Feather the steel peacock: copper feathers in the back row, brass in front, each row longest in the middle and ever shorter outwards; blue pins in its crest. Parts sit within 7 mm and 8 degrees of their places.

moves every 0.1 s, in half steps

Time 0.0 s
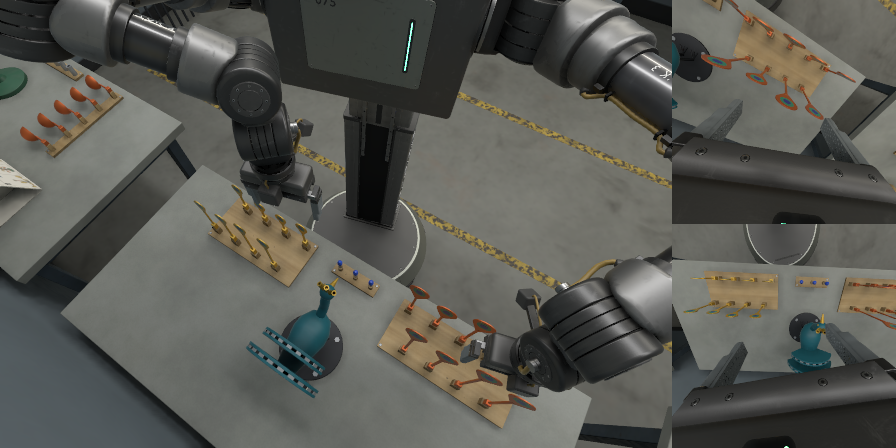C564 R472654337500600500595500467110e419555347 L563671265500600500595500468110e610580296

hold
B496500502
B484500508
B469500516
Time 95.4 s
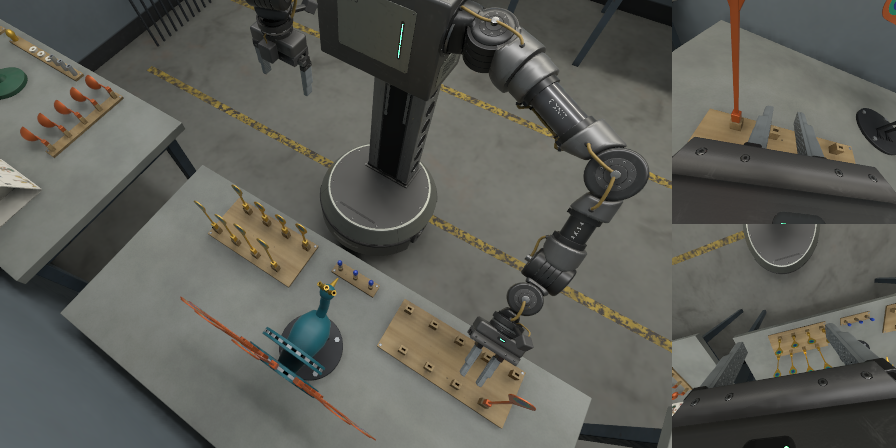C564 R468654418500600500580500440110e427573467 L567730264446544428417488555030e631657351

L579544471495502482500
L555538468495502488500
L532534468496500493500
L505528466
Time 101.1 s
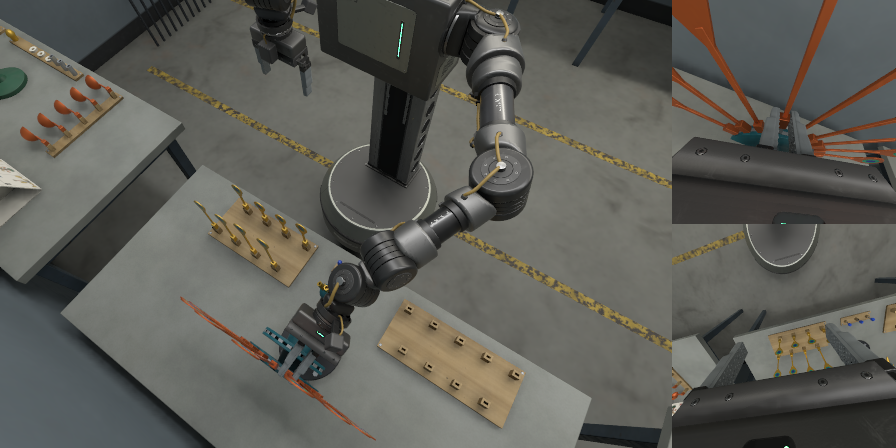C564 R468654418500600500580500440110e427573467 L469686263440545434420473554013e566640337

hold
hold
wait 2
L500500500502500501500
L500502500
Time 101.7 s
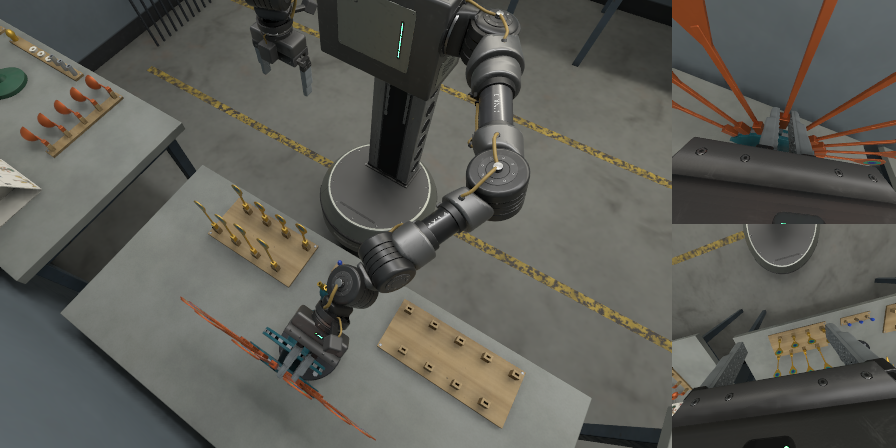C564 R468654418500600500580500440110e427573467 L469687263440545434421473554013e565640337

L499506502
L499512504
L496518505
L495522505
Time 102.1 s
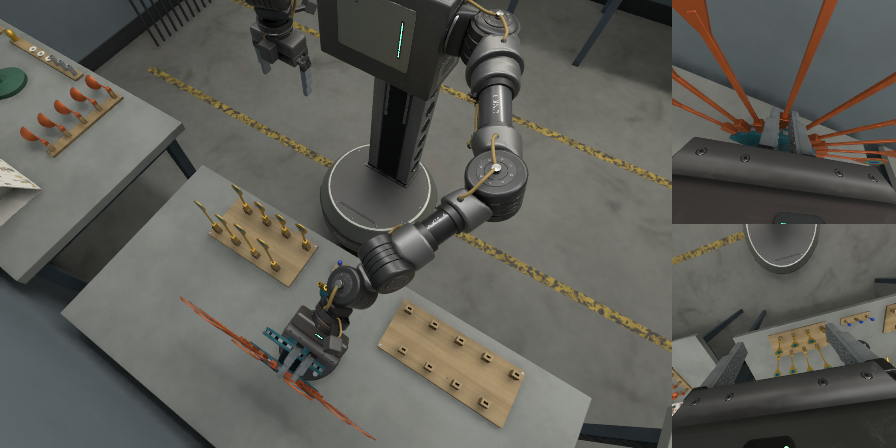C564 R468654418500600500580500440110e427573467 L468689263440545435421472554013e565642337

L495524505
L495520505
L497514503
L497510503
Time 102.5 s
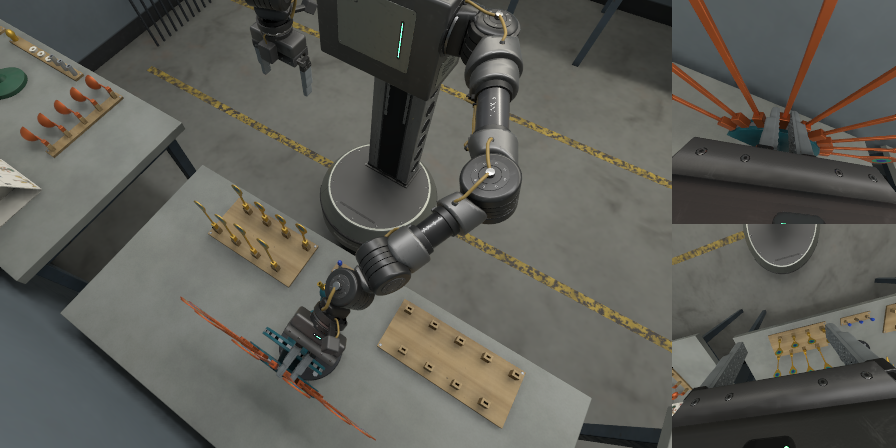C564 R468654418500600500580500440110e427573467 L467693264440546435421472554013e564644337

hold
hold
hold
L500500500500502500510
L500500500500502500505
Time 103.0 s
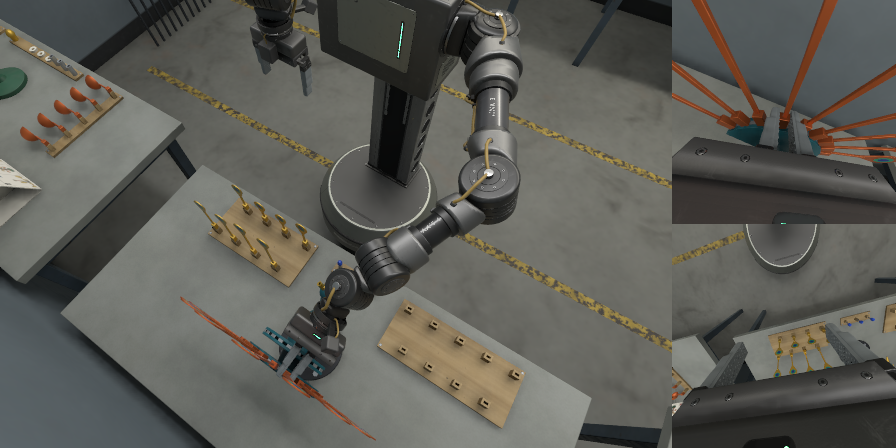C564 R468654418500600500580500440110e427573467 L467694264439546435421472554013e563645337

L500500500500500500500
hold
L503498505
L509494511
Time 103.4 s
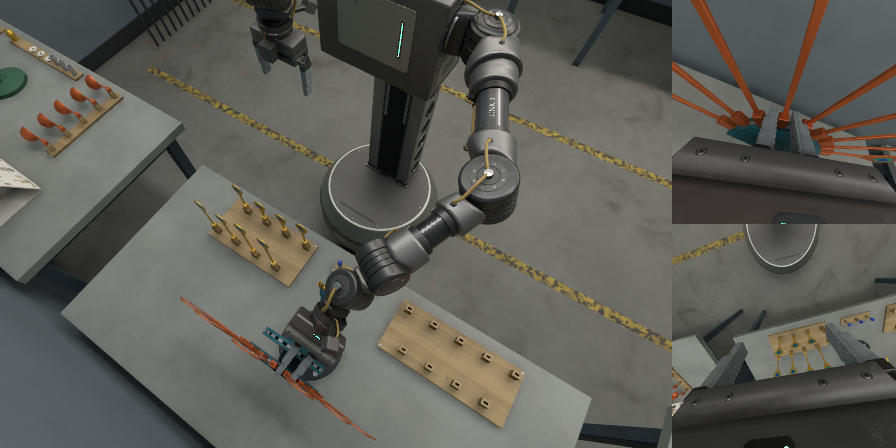C564 R468654418500600500580500440110e427573467 L467694264439546435421472554018e564645337

L519484520
L529478531
L534472549498504501512
L532468569492510500500e572472496
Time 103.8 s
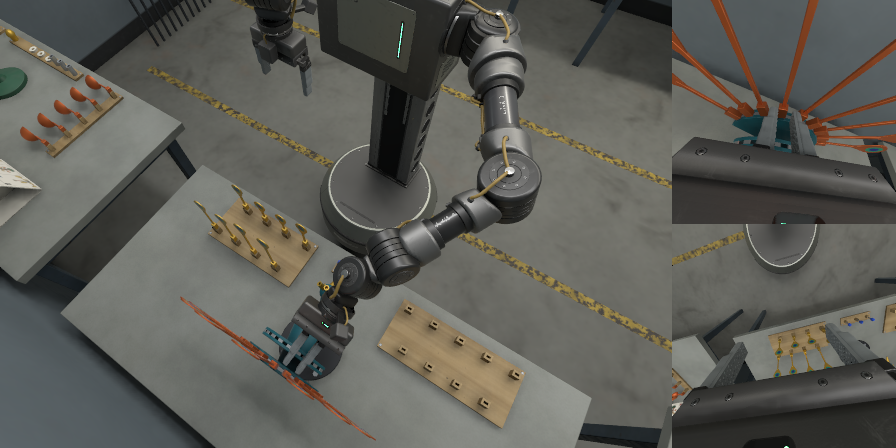C564 R468654418500600500580500440110e427573467 L472690270439545435421472555018e572642336

L530466585487516501500e574472496
L524468598484520499500
L520468604483522501500
L518468605481524501500
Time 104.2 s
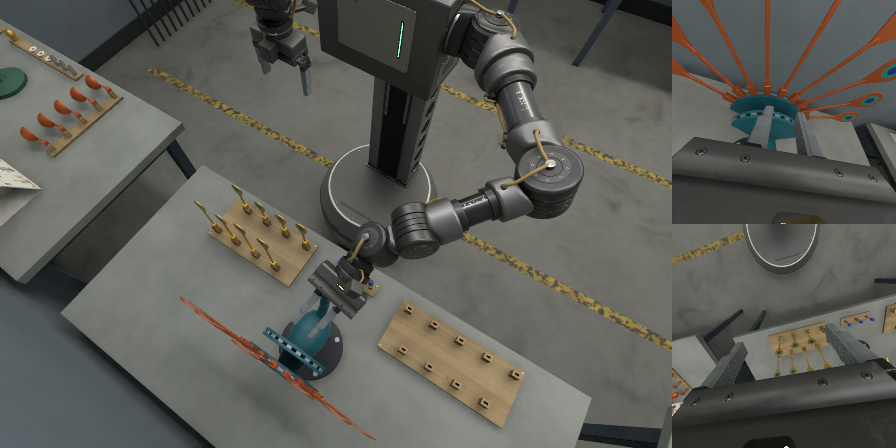C564 R468654418500600500580500440110e427573467 L477684288431539438428478566030e587638336

L518468603480526503500
L517470601480526503500
L517468602480526503500
L518468605479524500500e547498509
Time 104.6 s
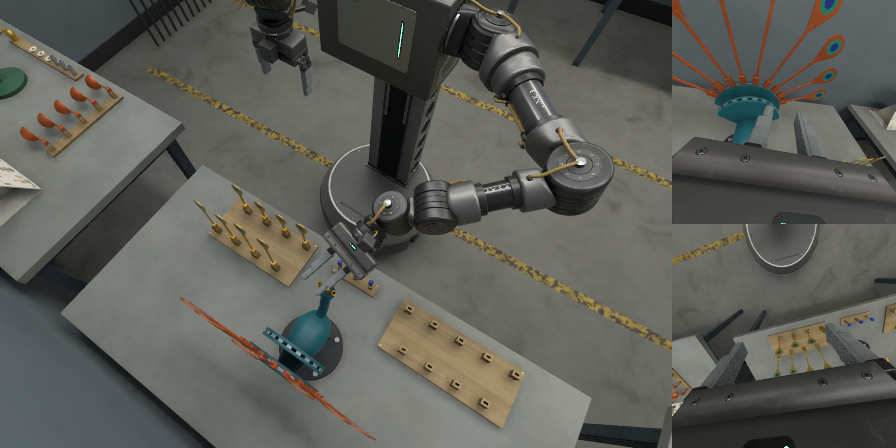C564 R468654418500600500580500440110e427573467 L481678308421530446441487579030e598638337

L517468601481524501500e541498510
L516468598483522501500e537500508
L513472585485518502500e534506505
L513476570487514502500e521504506
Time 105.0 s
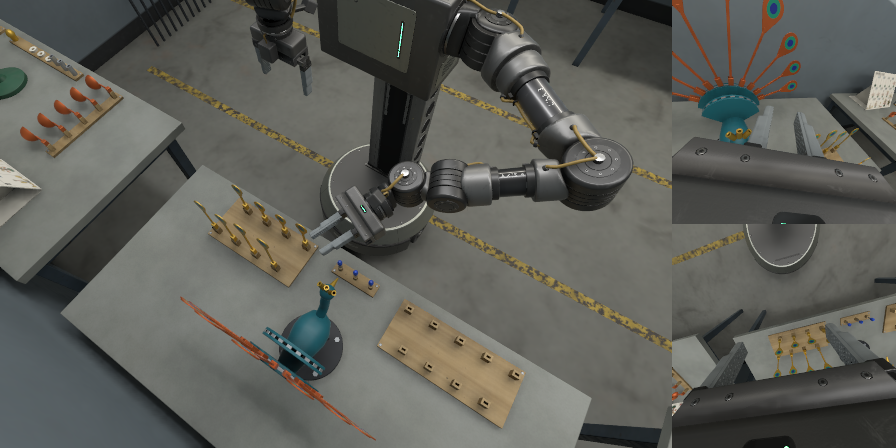C564 R468654418500600500580500440110e427573467 L484671326414524454452496588030e606638339

L509484550491512502500e517508505
L507490535e512504503
L502494521498504501500e506502500
Le500500500
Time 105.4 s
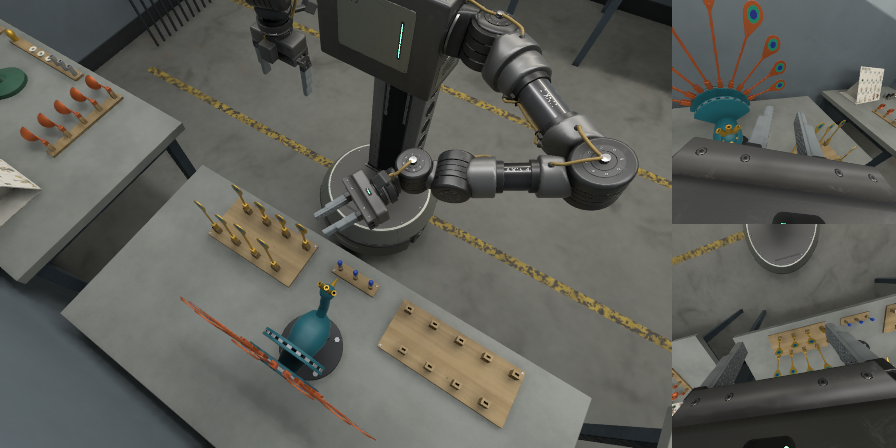C564 R468654418500600500580500440110e427574467 L486669334412521458457500590030e608639340

hold
hold
hold
hold
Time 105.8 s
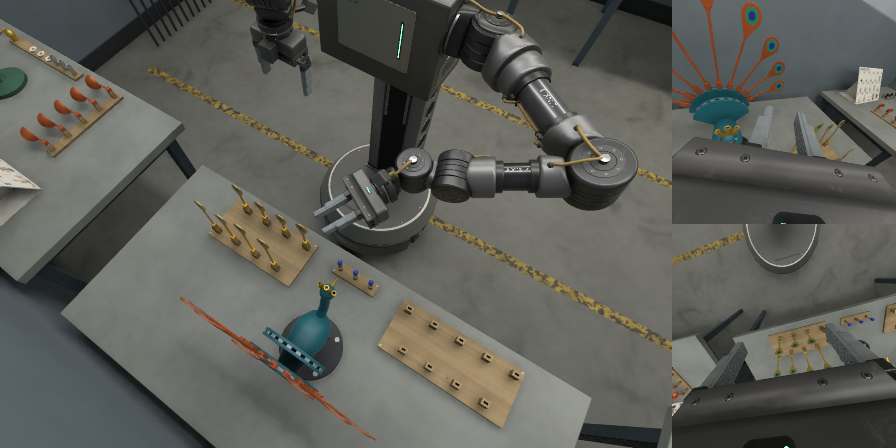C564 R468654418500600500580500440110e427574467 L486669334411520458457500590030e608639340

B501500496
B502500488
B503500478
B504500469
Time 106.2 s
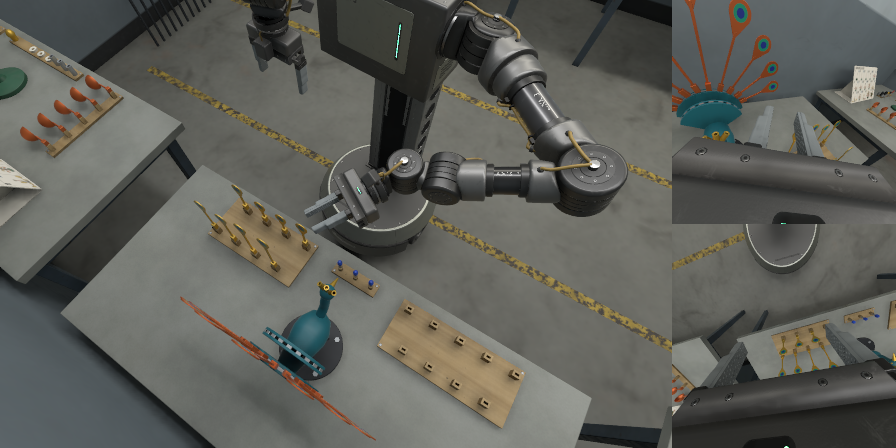C564 R465654421500600500577500436110e427574470 L479669336410520462462500592030e603639337

B506500461
R497500503 L498500501 B507500454
L498500501 B508500446
B509500440
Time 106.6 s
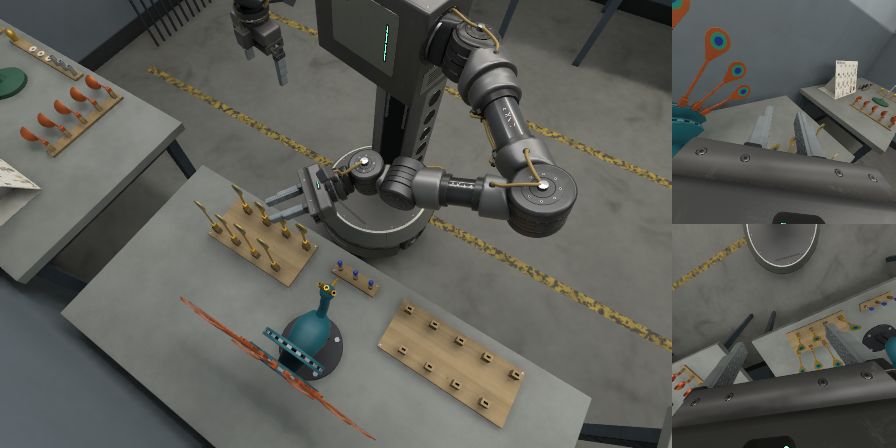C564 R456654429500600500569500428110e424574483 L459669343406520474473500596030e581639328

B510499433
L498500501 B511499428
L497500503 B511499425
B512499422
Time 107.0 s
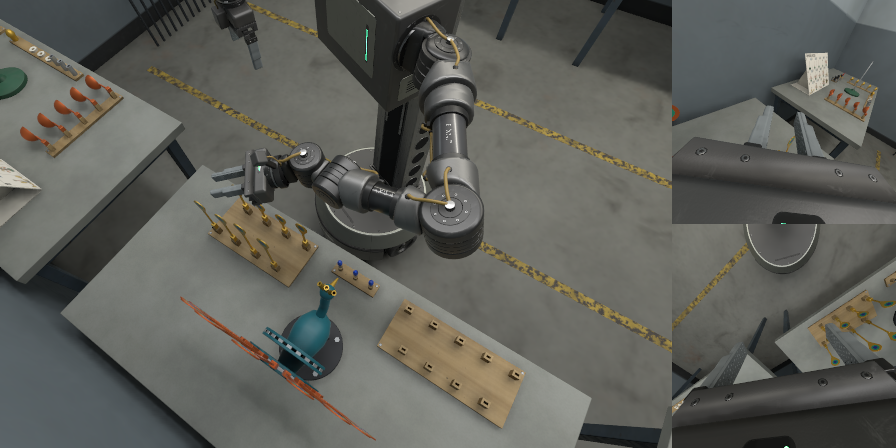C564 R441654446500600500550500413110e423574504 L424669362402521497497500600030e543639319

B512499418
B513499416
B512499417
B512499417
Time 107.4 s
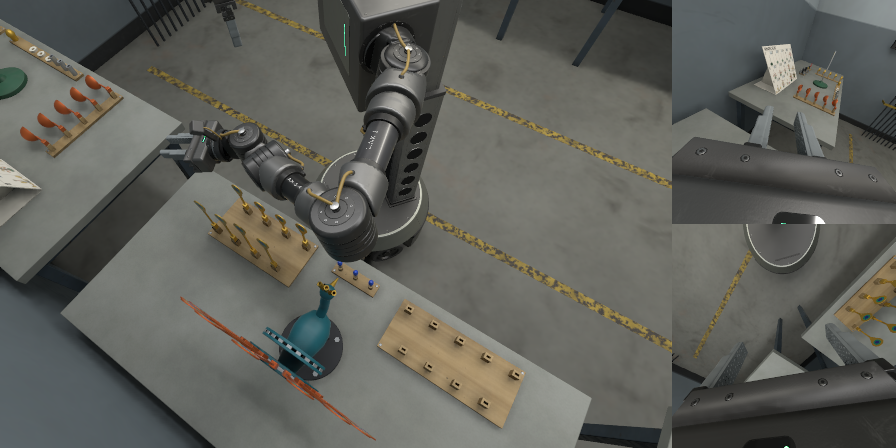C564 R431654468500600500526500404110e428574528 L394669391404521521522500598030e499639319

B512499420
B512499421
B511499423
R499500502 B510499429
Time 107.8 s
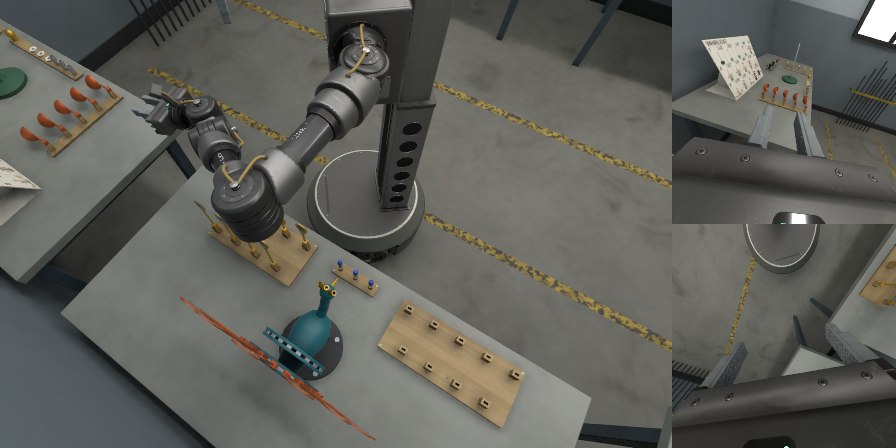C564 R427654489500600500504500400110e438574549 L373669423412521543543500590030e458639330

B510499435
L502498499 B509499439
B508499447
L501500498 B507499455
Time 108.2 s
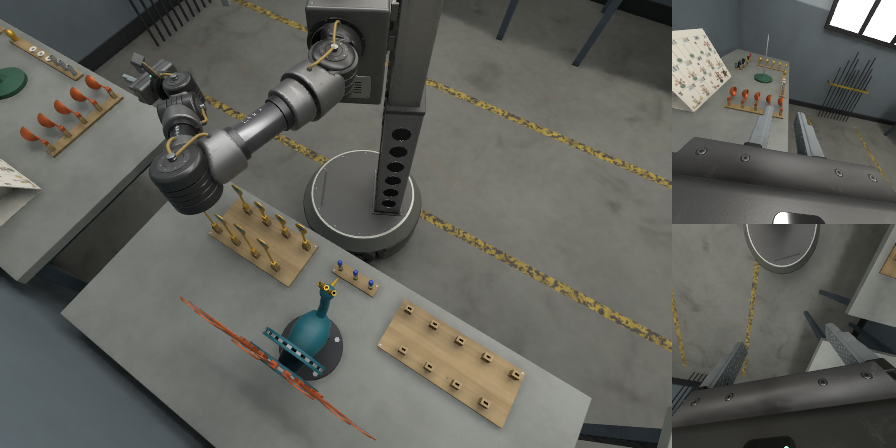C564 R427654506500600500486500401110e449574564 L362669450421521557558500581030e429639344

B506499462
R501500498 L501500496 B504499471
B503499478
B501499487
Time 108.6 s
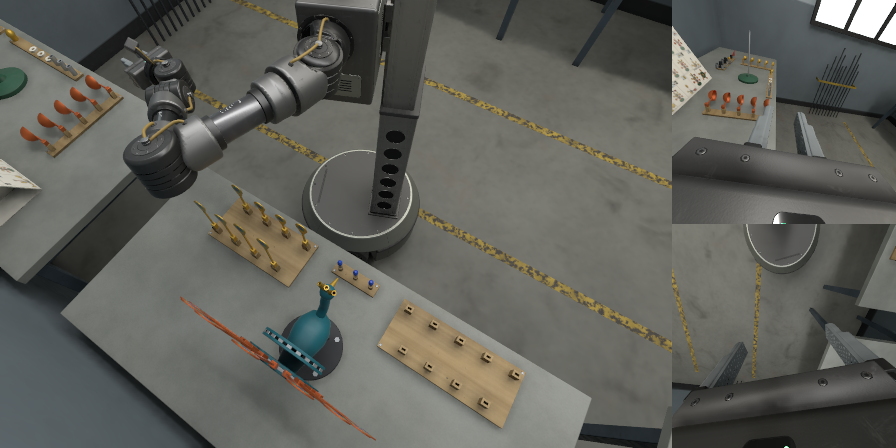C564 R428654514500600500478500402110e455574570 L359669463425521563565500576030e415639353

R501500498 L503498497 B499499495
B494499500
R501498496 B487499500
L502498499 B478500498
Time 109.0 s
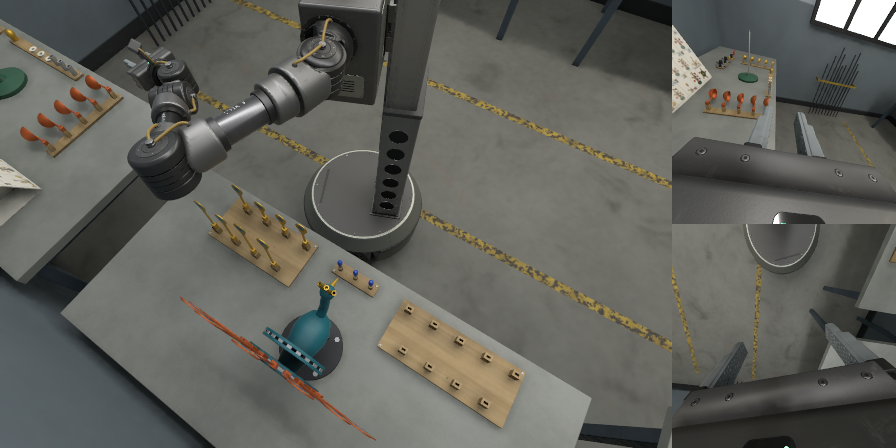C564 R431654512500600500479500402110e458574570 L362669460425521563564500577030e418639352

B471500495
B463500495
B457500495
R502500501 B450500495
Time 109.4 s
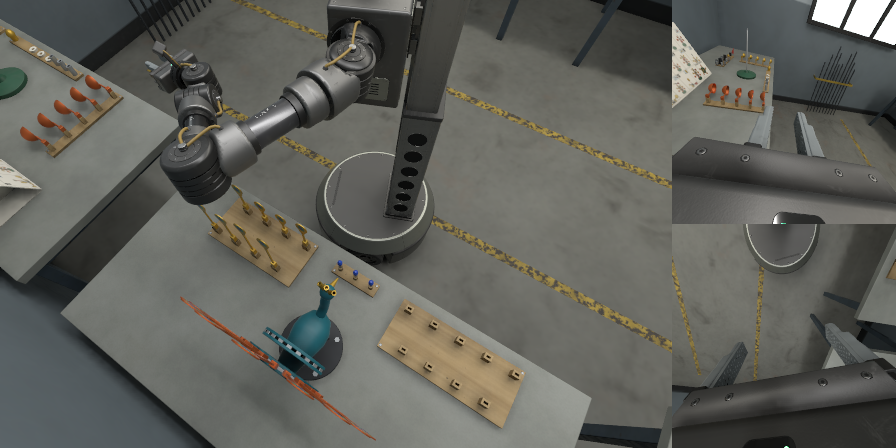C564 R448654509500600500479500402110e472574566 L379669458425521563564500576030e432639349

B444500495
B440501496
B436501496
B433501497
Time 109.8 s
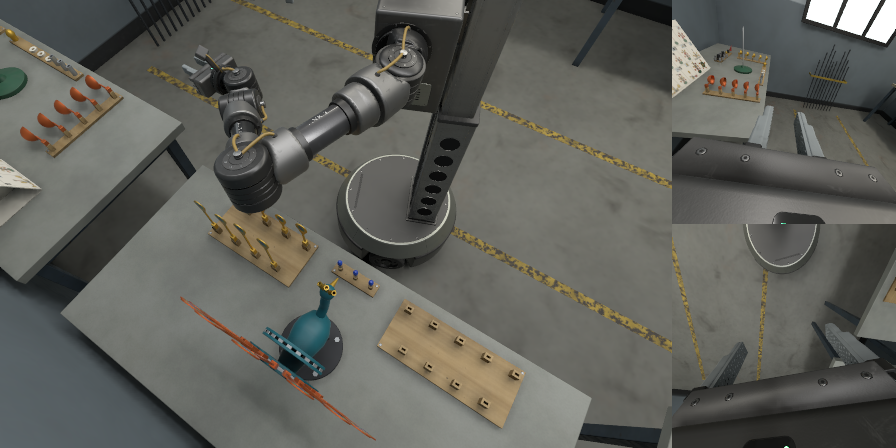C564 R474654504500600500478500402110e498574561 L405669453425520563565500576030e457639344

B430501499
B428501499
B428501500
B426501500
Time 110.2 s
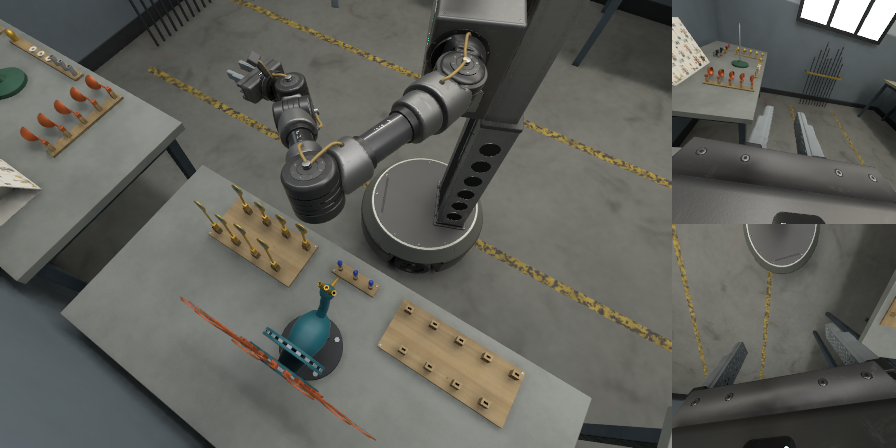C564 R500654498500600500478500402110e528574555 L431669447426520564565500576030e486639338

B428501501
B430501501
B434500502
B438500502
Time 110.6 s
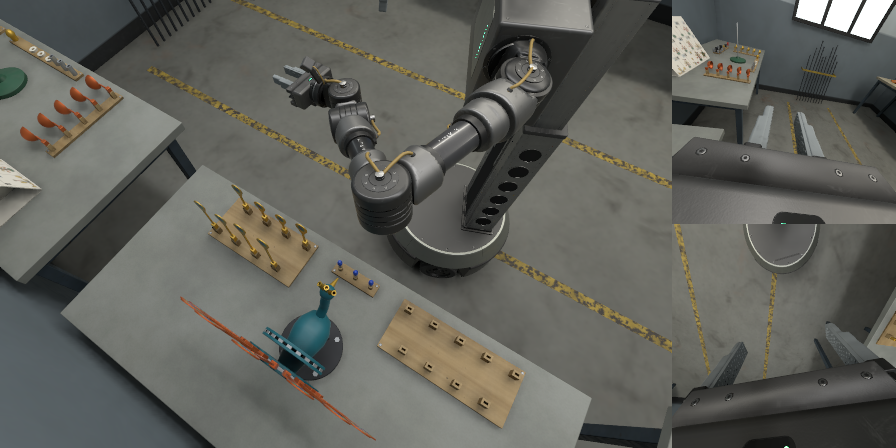C564 R533654490500600500478500402110e557574548 L464669440426520564565500576030e515639332

B441500501
B448500500
B453500500
B460500500
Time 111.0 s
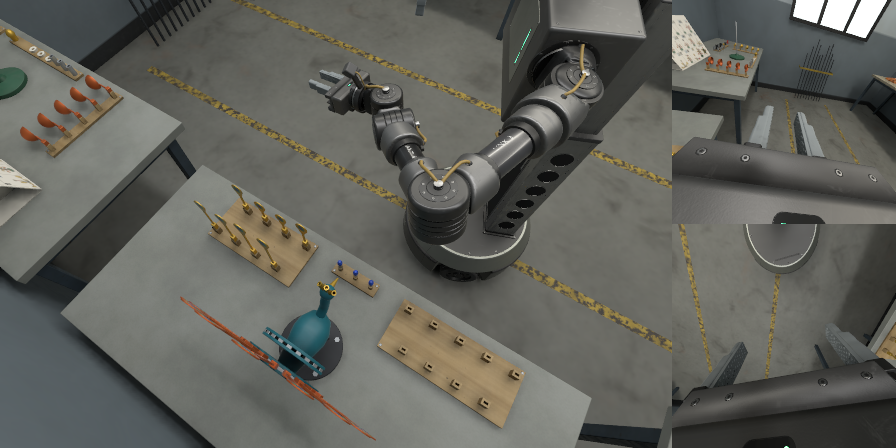C564 R555654486500600500478500402110e579574543 L485669435426520564565500576030e538639326

B466500500
B474500500
L498502501 B482500500
B491500500
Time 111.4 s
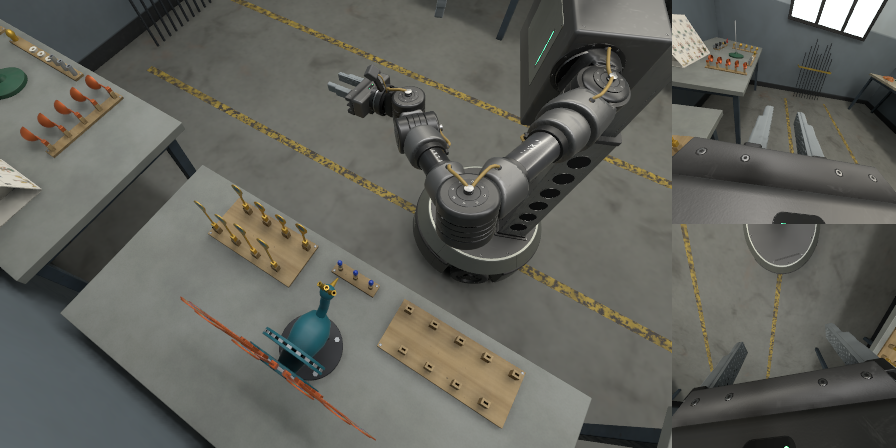C564 R565654483500600500478500402110e591574541 L495669433426520564565500576030e549639324

B497500502
B501500507
B503500515
B505500524
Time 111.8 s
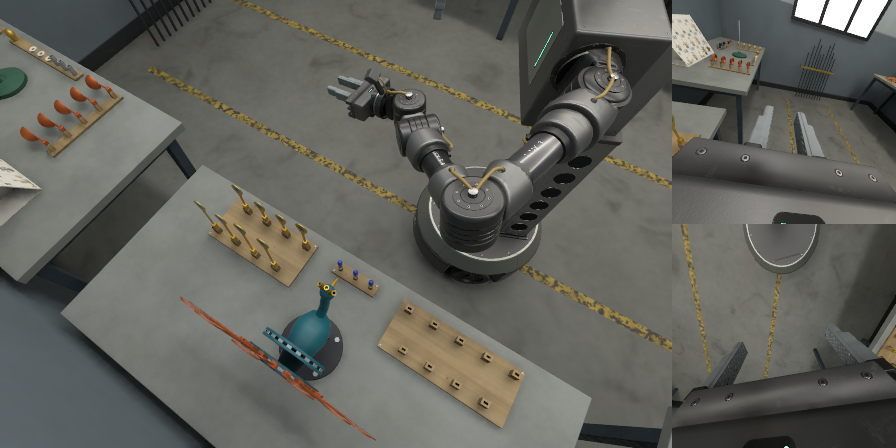C564 R562654481500600500481500402110e589574539 L494669429424521562563500578030e552639322

L501498496 B506501533
L501500496 B508501540
R499500498 B509501546
B510501552
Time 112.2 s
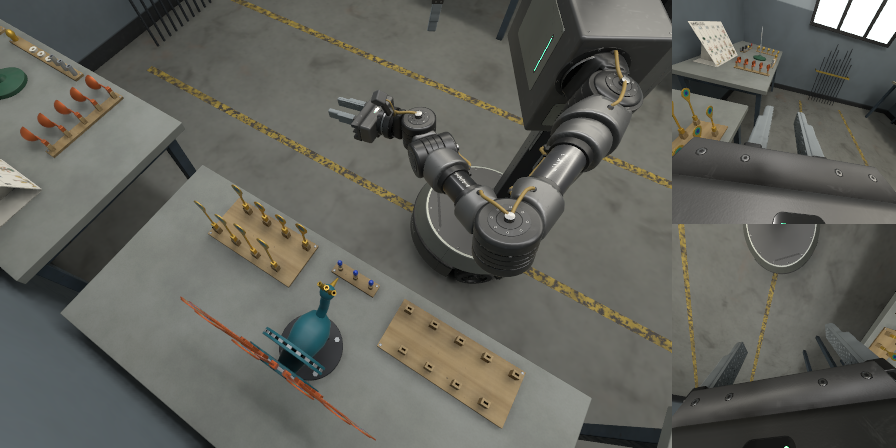C564 R555654470500600500493500400110e576574532 L495669409417521551553500585030e564639311

B511501559
L501498498 B513501564
R501500498 B514501570
L499500496 B514501574
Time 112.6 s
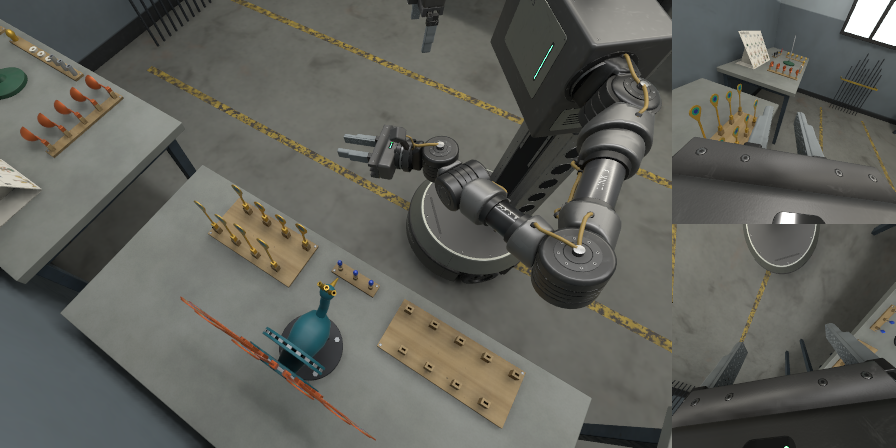C564 R547654451500600500513500401110e556574516 L499669379408520534535500594030e585639298

B514501577
B516502582
B516502583
B516502584
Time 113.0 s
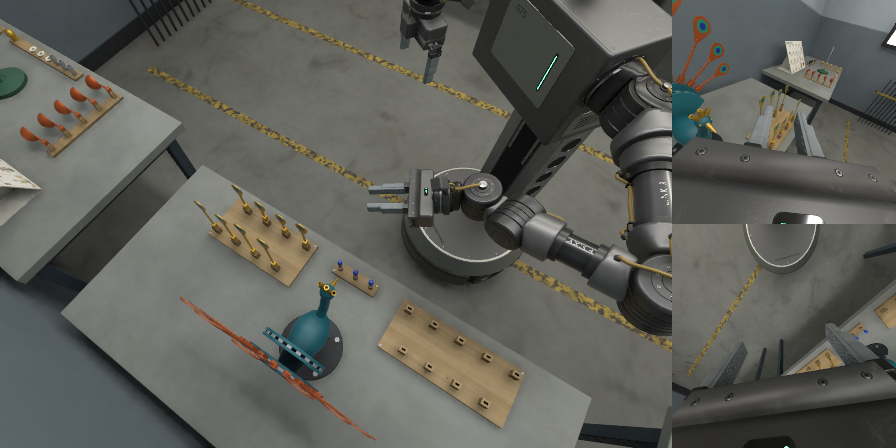C564 R542654425500600500537500407110e535574491 L513669344403520511511500599030e617639286

R501500498 B516502581
B516502582
B516502582
L502500501 B515502579
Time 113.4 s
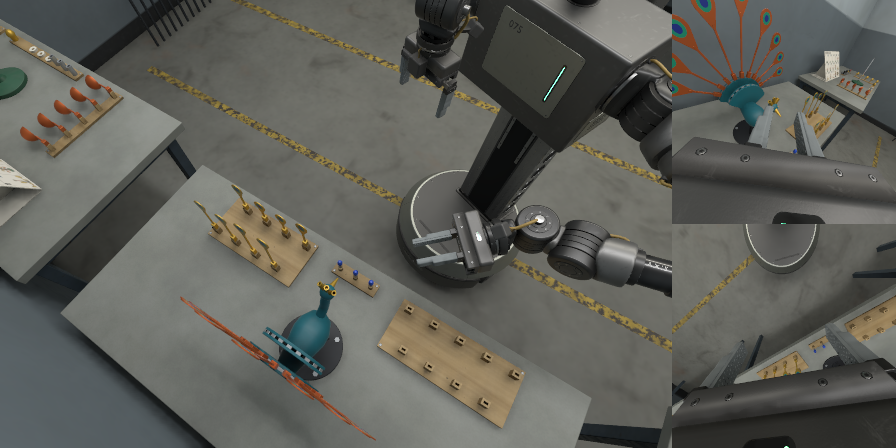C564 R543654399500600500558500419110e520574462 L535669314403521487486500599030e650639283

B514502577
B513502572
B513502568
L499498502 B512501562
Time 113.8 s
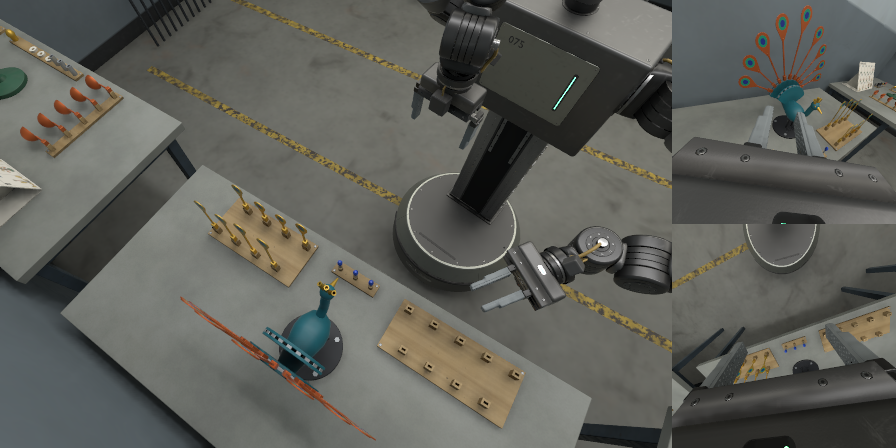C564 R550654378500600500574500433110e514574432 L561669292408520466465500594030e680639287

B511501556
B510501551
B508501546
R499500502 L499500502 B506501537
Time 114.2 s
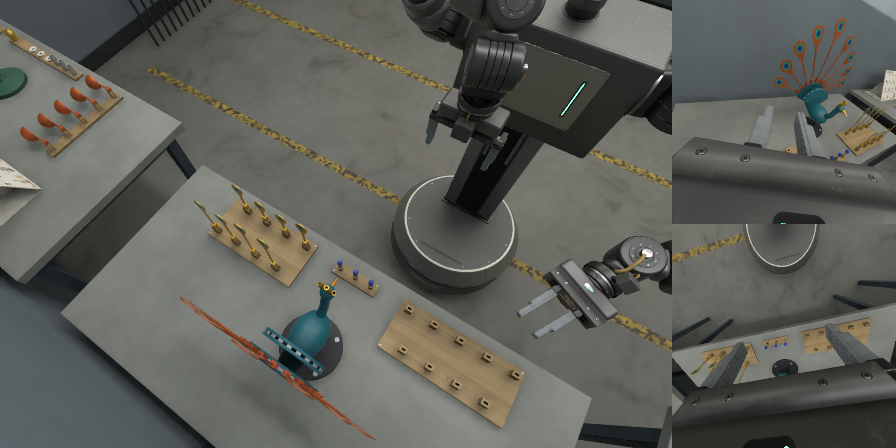C564 R557654364500600500583500445110e513574412 L579669281414521453452500588030e699639293

B505501530
L497498503 B504501521
B502501513
R497500503 L496500501
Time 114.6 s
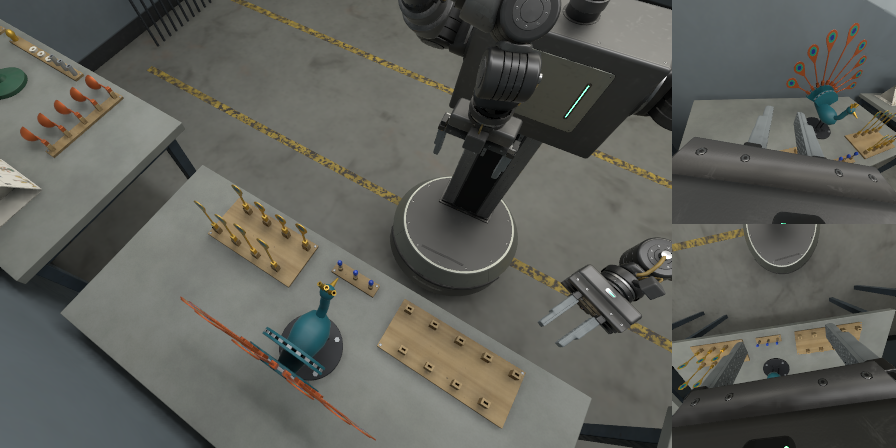C564 R560654359500600500586500449110e514574403 L587669278417521449448500585030e707639297

hold
R499498502
L499498502
hold
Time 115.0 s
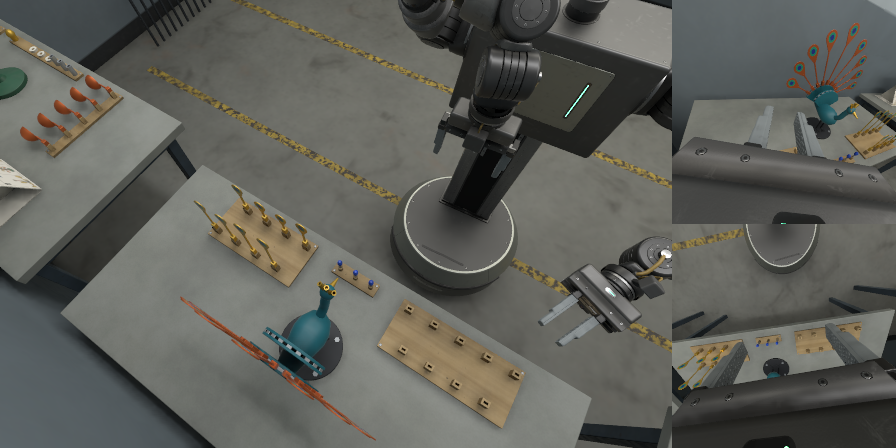C564 R560654360500600500586500449110e514574403 L587669278417520449448500585030e707639297

R500500500
hold
hold
R493506502500500500460 B500500500
R482516503500502500460
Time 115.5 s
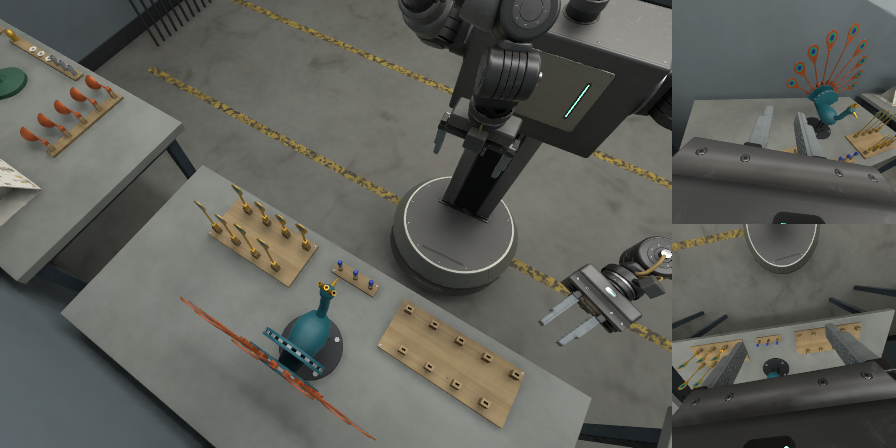C564 R559654360500600500586500449110e513574403 L587669278417520449447500585030e707639297

R466534503498504501460
R450550500496508501460
R433568495493514502460
R422580490489522503460
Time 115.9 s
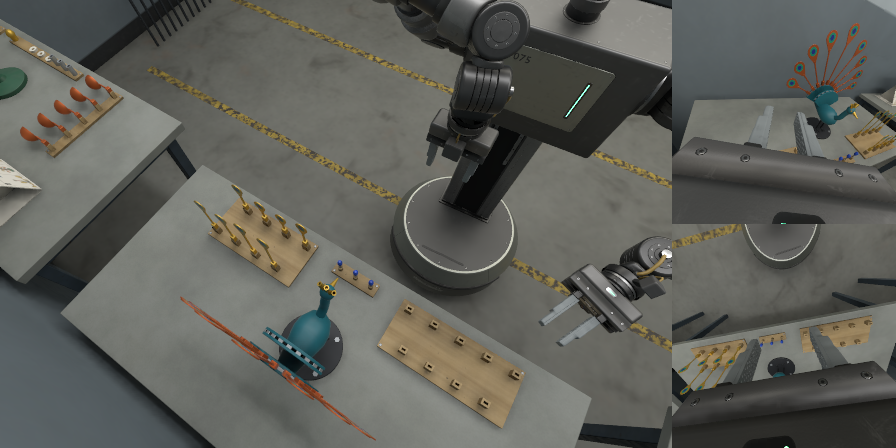C564 R551663360499600498583499445062e506579403 L587669278417520449447500585030e707639297

R416584487484528504468
R416584487482534503500
R416580489479542502500e437556515
R415578492477546500500e437558524
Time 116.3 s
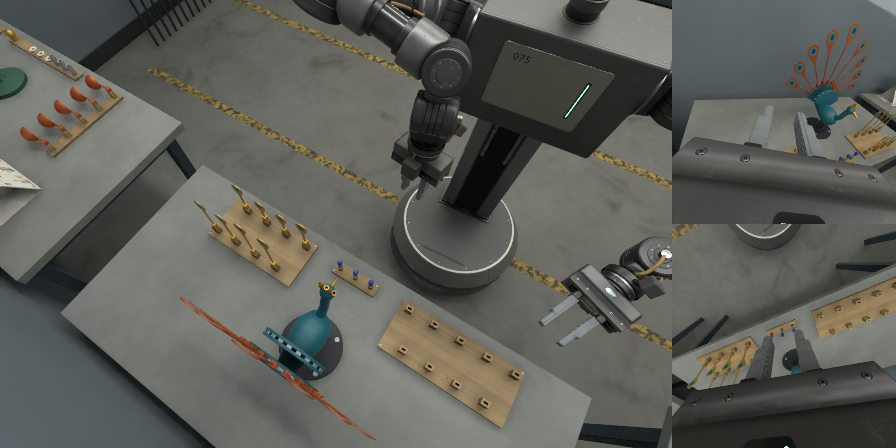C564 R534680357496599487569494428030e494591404 L587669278417521449447500585030e707639297

R414574494474550497500e437562532
R418570497473554494500
R421562500471556492500
R422558505470558489500
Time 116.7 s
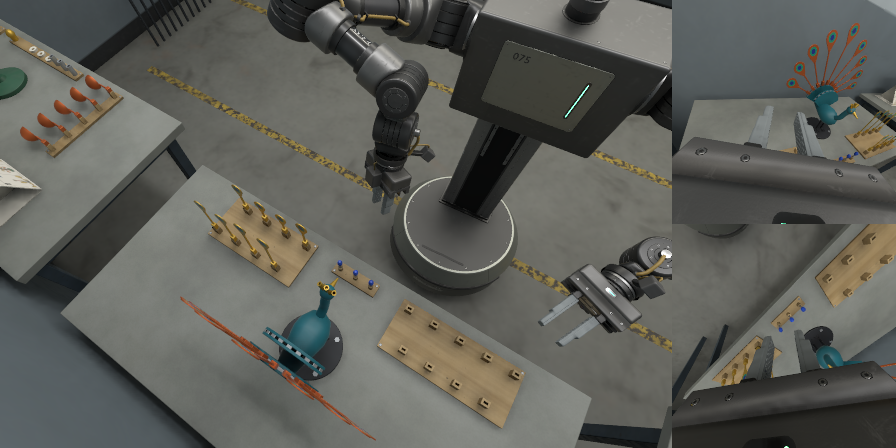C564 R518694356492596472539477411030e481604411 L587669278417521449448500585030e707639297

R425552508468558487500
R428550511467560484500
R432544512466558482500
R434542514465560477500e456570587
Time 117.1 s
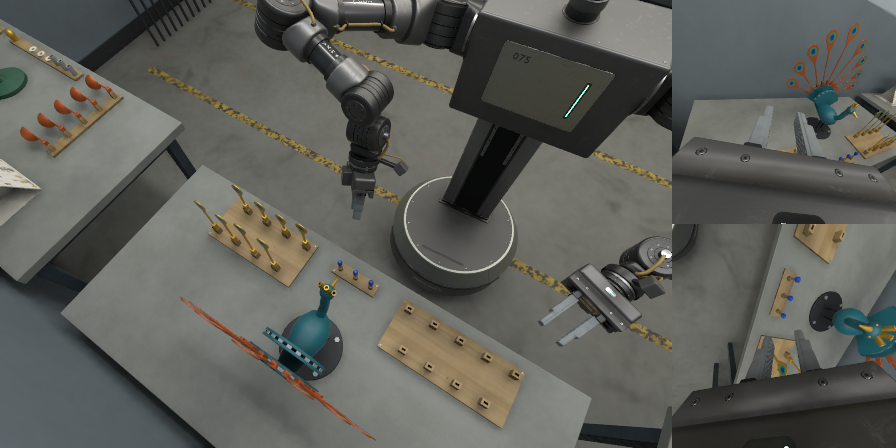C564 R504704358487589456499456410030e470618424 L587669278417521449448500585030e707639297

R437538517463558475500
R441534518464556473500
R444534521463556469500
R446530520464556467500
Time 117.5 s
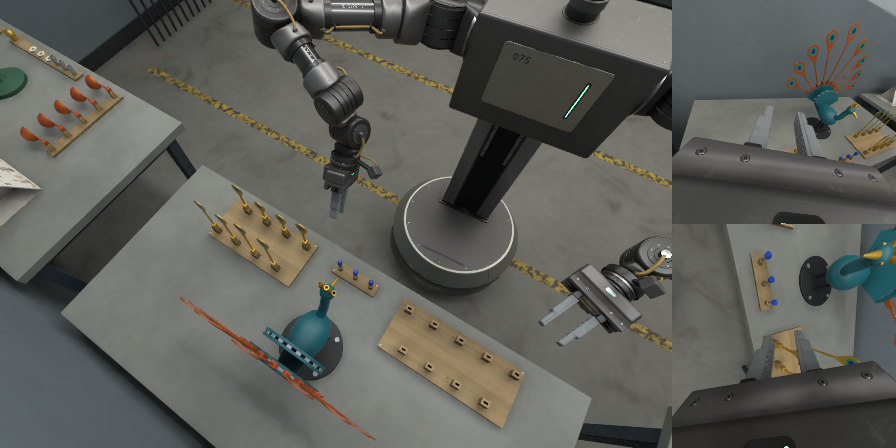C564 R494710361483581443463441428030e464633445 L587669278417520449448500585030e707639297

R450530523462554466500
R452528524460552464500
R453526526460550464500
R457522525461550462500
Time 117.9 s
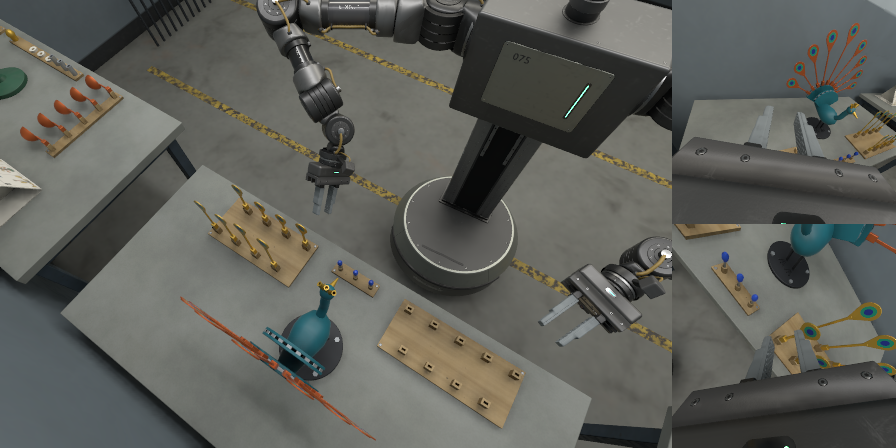C564 R483717366477568430425442469030e464646466 L587669278417521449448500585030e707639297

R462524524459548461500
R464524523456548458500e514536546
R469526522456546458500e511534528
R474526520456546458500e507540506
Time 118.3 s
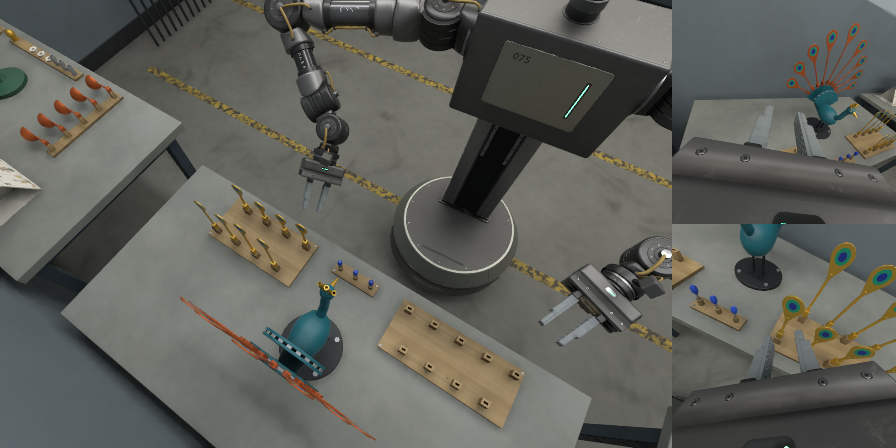C564 R475721371469554422408463510030e467653476 L587669278417520449448500585030e707639297

R482532518455544460500e504556480
R489534509456542465500e501566459
R499540498462540473500
R509544482473534480500
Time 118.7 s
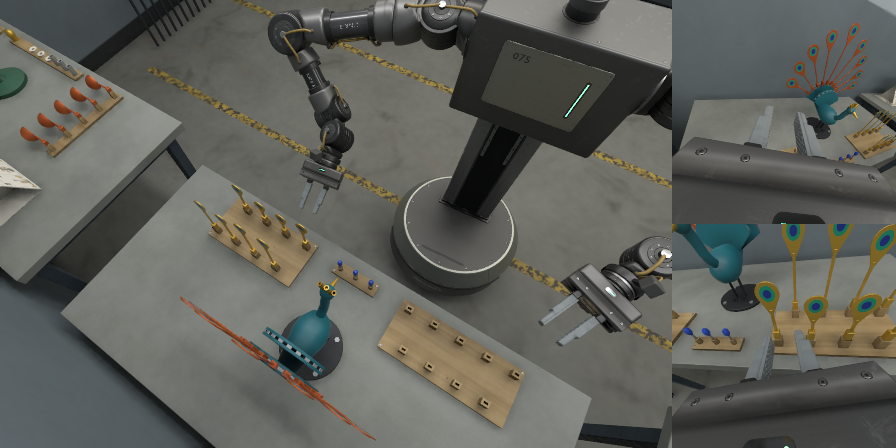C564 R473728373458541419410493543030e468665470 L587669278417521449447500585030e707639297

R517552463484528489500
R513552448492520498500
R500544442498512501500e519562441
R482532445
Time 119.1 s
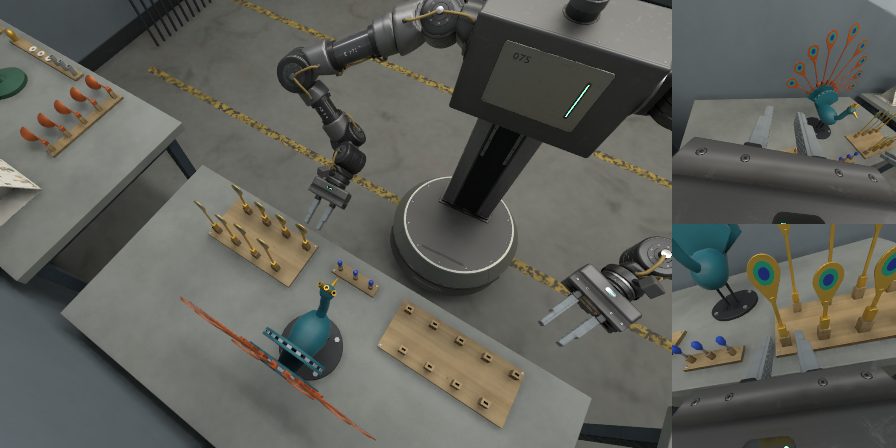C564 R475738365448537423417500556030e471681455 L587669278417521449447500585030e707639297

R472524451
R473520457
R479514465
R486510477
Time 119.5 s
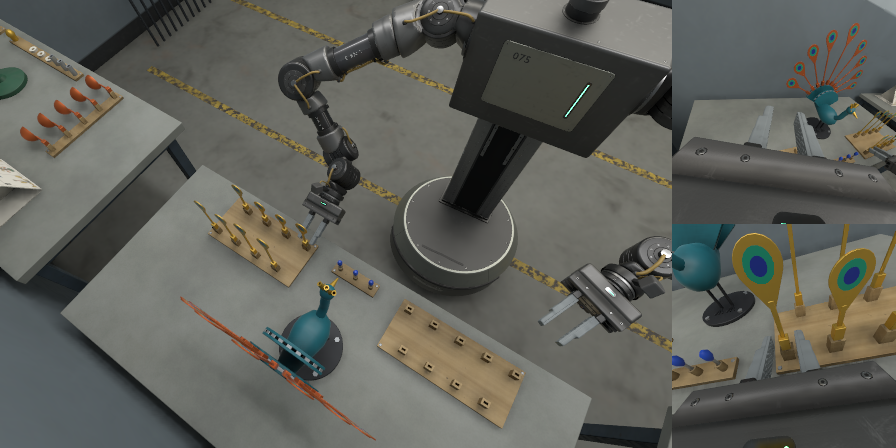C564 R469743356448537423418500557030e472682450 L587669278417521449447500585030e707639297

R493504490
hold
R500500500
hold
hold
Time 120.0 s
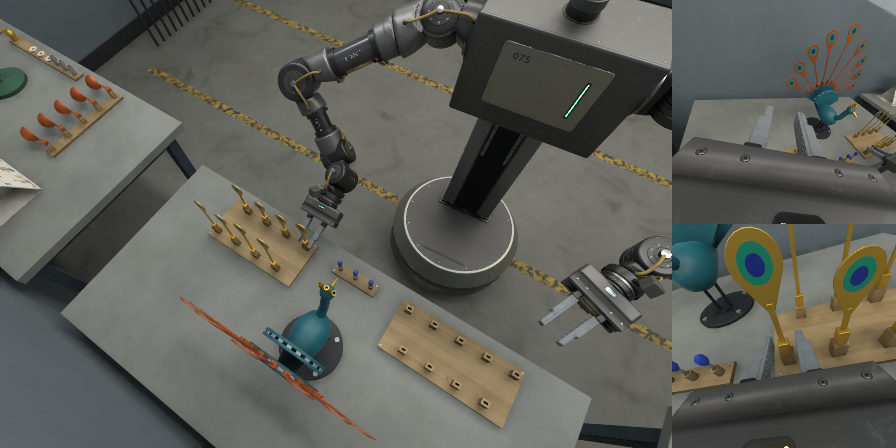C564 R468743355448537423417500556030e471682450 L587669278417520449447500585030e707639297

R500500500500500500479
hold
hold
hold
hold
